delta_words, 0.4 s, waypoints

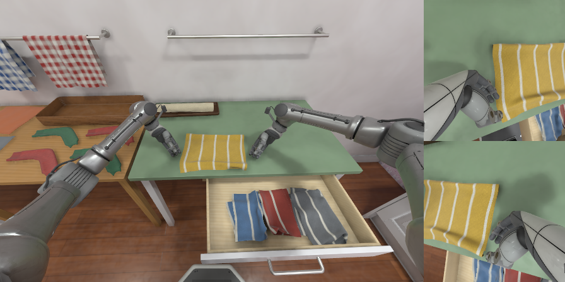R 196 572 474, -58 47 -67, 0 82 58, 27, tips 15 29 134, 25 72 135, 7 73 135, -12 72 131. L -168 573 486, 57 47 -67, 0 -82 -57, 26, tips 15 -29 134, 25 -72 135, 6 -72 135, -11 -73 132. Base. Head 0 46. Camera 1426, 0 72 69, 100 0 0

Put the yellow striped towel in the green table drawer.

R left 1 up 15 near 4 tipaway 5 ccw 5 open 4t500498500i500502500m500502500r500503500 L right 1 up 15 away 4 tipaway 5 cw 5 tipleft 1 open 4t500503500i500497500m500498500r500498500
